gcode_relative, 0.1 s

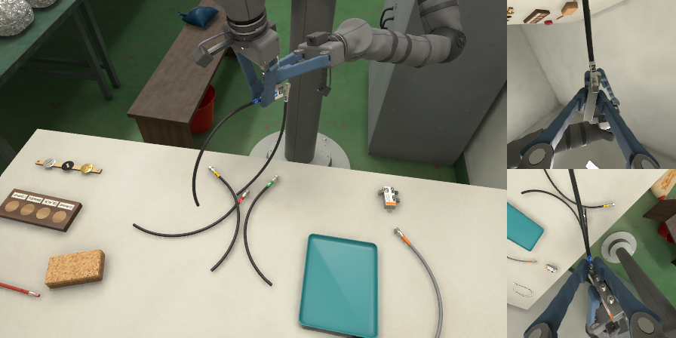R 661 -76 265, -13 10 -99, -64 -77 0, 10. L 619 -59 289, 75 -65 13, 57 74 37, 16. Camera 1228 13 753, -61 -13 -78, -16 99 -4

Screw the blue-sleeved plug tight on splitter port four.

T1 G91 G1 X0.0 Y0.0 Z0.0 A0.0 B0.0 C0.0 S0.0
T2 G91 G1 X-0.6 Y-0.2 Z-0.5 A0.0 B0.0 C0.0 S0.2
